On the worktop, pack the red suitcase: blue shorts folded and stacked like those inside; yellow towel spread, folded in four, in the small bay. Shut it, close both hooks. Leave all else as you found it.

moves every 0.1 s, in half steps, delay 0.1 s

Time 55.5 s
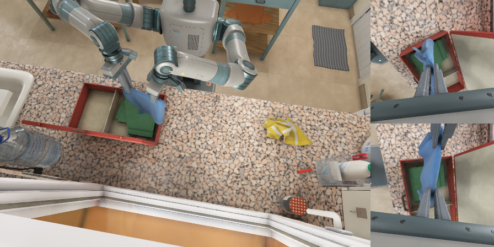C572 R442695351507597478459483410010e382649427 L470695338473596494459483411008e561671357

hold
hold
hold
hold
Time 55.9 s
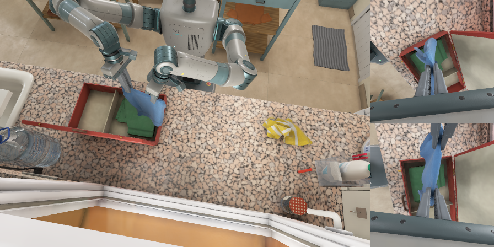C572 R442695351507597478459483410010e382649427 L470695338473596494459483411008e561671357

hold
hold
hold
hold
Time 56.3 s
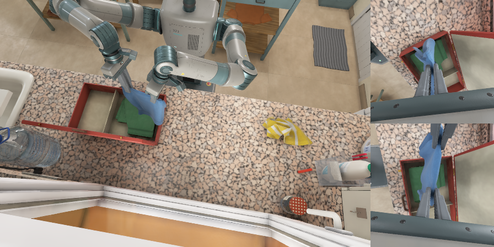C572 R442695351507597478459483410010e382649427 L470695338473596494459483411008e561671357

hold
hold
hold
hold
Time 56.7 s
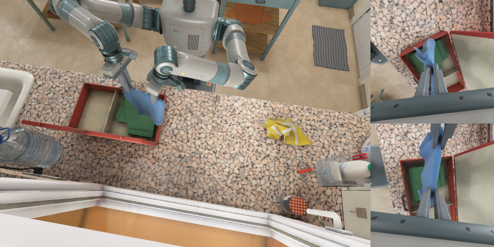C572 R442695351507597478459483410010e382649427 L470695338473596494459483411008e561671357

hold
hold
hold
hold
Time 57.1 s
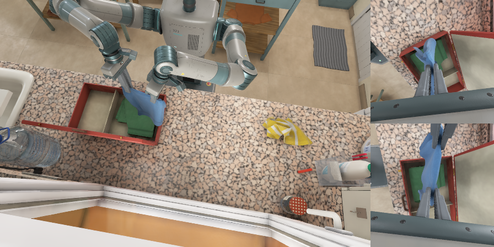C572 R442695351507597478459483410010e382649427 L470695338473596494459483411008e561671357

hold
R490498493498496501500 L491498500498496501500
R475498485496492502500 L478498495496492502500
R456498472496486502500 L458498486495484503500
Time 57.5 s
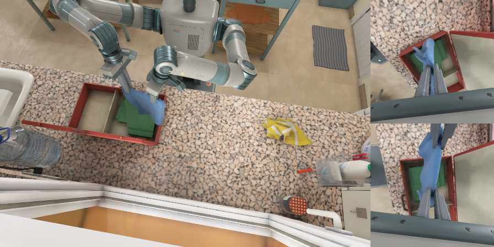C572 R441695350507597478460482410010e382649427 L469695338473596493460482410008e561670357

R445500462494482501500 L446500479495480503500
R439500453492480502500 L442500474493476503500
R440502451493478503500 L445502470492476502500
R448502449491478504500 L453502464490476502500
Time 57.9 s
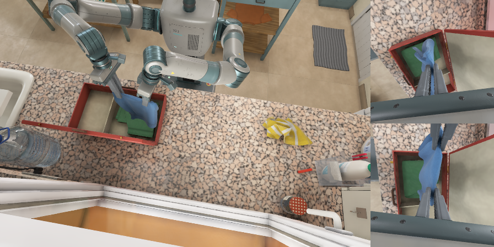C572 R432695343510596475470479407010e378654426 L460695334473595487471479407008e553669359

R454502448491480504500 L459504459491476504500
R461506443490484502500e500520480 L465508452489482505500
R463510440490488502500 L469514448488490503500
R468520435488492503500 L471524443488496503500e470514501
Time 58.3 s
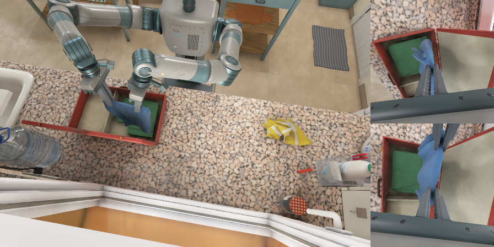C572 R422697332511595472482474405010e377659422 L451697325474594478484473405008e544669361

R470532435486496504500 L475532441488500503500
R477544445488500503500 L482542451488500503500
R484548457490500502500 L490548463
R492550473 L496550478494500501500
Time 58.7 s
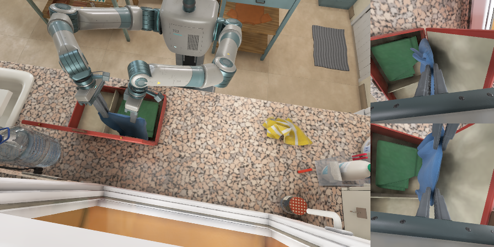C572 R417704321510593466484467407010e376663419 L447704316473592472484467407008e541673359

R498548486496500500500 L500546487
R502544495 L502540495
R504534498 L504532498
R503520501
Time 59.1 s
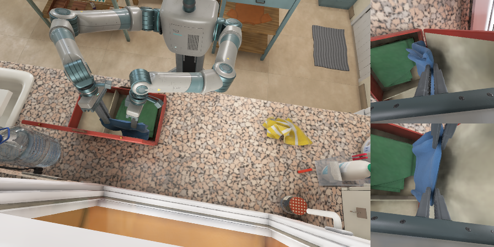C572 R417712319510593464484466407010e373668418 L446712314473592471484466407008e542677357

R503508501 L503508503
hold
hold
hold
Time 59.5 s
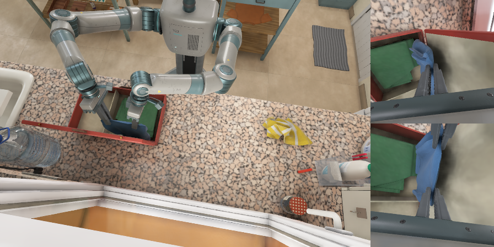C572 R417713319510593464484466407010e373668418 L447713314473592471484466407008e543678357

hold
hold
hold
hold
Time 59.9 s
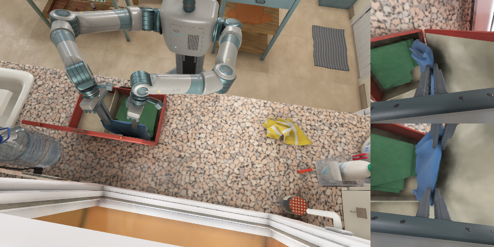C572 R417713319510593464484466407010e373668418 L446713314473592471484466407008e543678357

hold
hold
hold
hold
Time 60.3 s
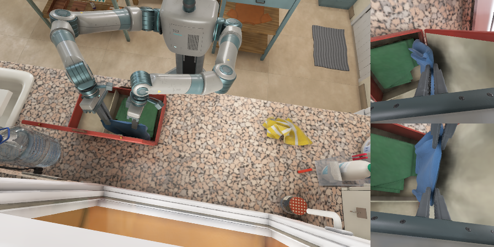C572 R417713319510593464484466407010e373668418 L446713314473592471484466407008e543678357

hold
hold
hold
R503508507 L503508507
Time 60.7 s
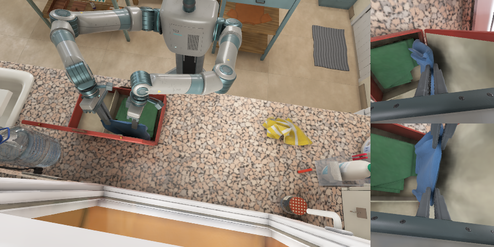C572 R417713319510593464484466407010e373668418 L446713314473592471484466407008e543678357

R505520515 L505520515
R507532530 L509532529
R508538542e477512522 L510538541e524516489
R510540550 L512540550
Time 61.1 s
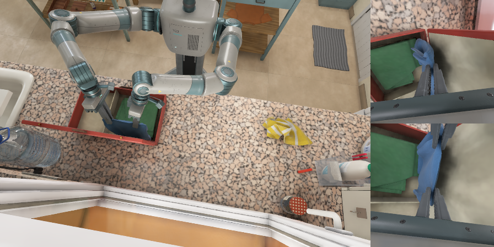C572 R418718323510593464484465407010e370670421 L447718318472591470484465408008e546680355

R511540557 L513542556503500501500
R513540556503500501500 L513542558
R513542556 L513542556
R512544554504500500500 L513542556504500498500
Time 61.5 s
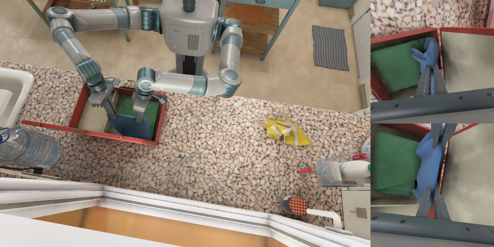C572 R419725331510593464484466407010e366672425 L449725326472591471485466407008e549683354

R511544557 L512542554
R511544557505500497500 L511544557506500499500
R511542557506500499500e483512521 L511544557506500499500
R510542555508500498500 L513544556508500498500
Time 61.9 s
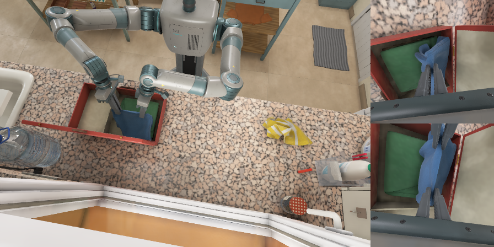C572 R420733340510593466484468407010e362675430 L450733335473592473485468407008e552686352

R513542556506500499500 L513544556508500498500e506518495
R513544556508500498500 L513544556
R511544557508500498500 L513544556506500499500
R511544557508500498500 L511544557508502498500
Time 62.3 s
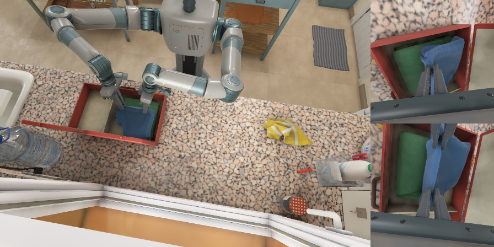C572 R422742351511595470484472405010e359678434 L452742346473593476485472405008e553690351

R510544555508500498500 L513544556510502498500
R512544554508500498500 L512544554508500498500
R511544552 L511544552508500498500
R509542549506500499500e490514511 L511542548506500499500
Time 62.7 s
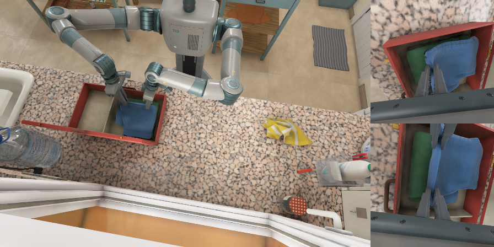C572 R424750360512596474483476404010e356682437 L453750355474595481484476404008e554694350

R508536542 L508538542
R508528532504500500500 L508528532504500500500
R506520523 L506522523
R504512514 L505512515
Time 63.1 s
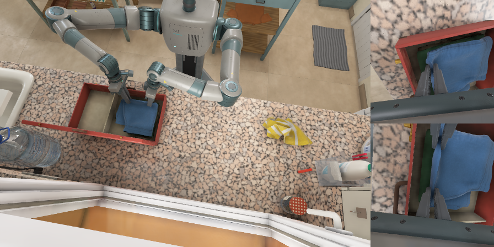C572 R425756366512596477483479404010e355684439 L455756361474595483484479404008e553698349

hold
R502500504
hold
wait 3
R503498503500500500516 L503498501500500500518
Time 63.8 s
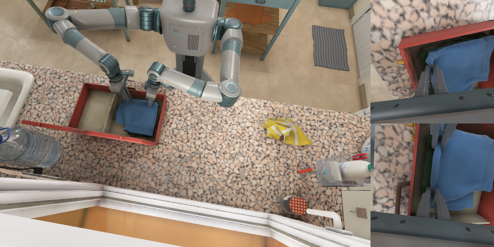C572 R425757366512597477483479404010e354684439 L455756362474595484484479404008e553698349

hold
hold
hold
R502492504503500501500 L502494504502500499500
R503484505506500499500 L503484505506500499500
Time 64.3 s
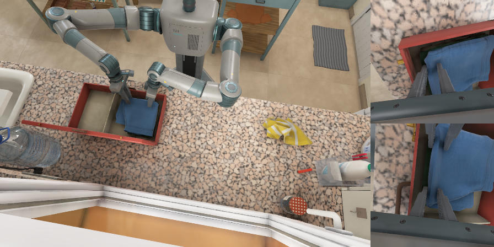C572 R425757367512597477483479404026e354684439 L455756362474595484484479404026e553698349

R503468507511500499500 L503468507511500499500
R503452507516500497500 L504452509516500497500
R503434507519498498500 L503434507518500496500
R503416505518498496500e522460485 L503418505519500498500
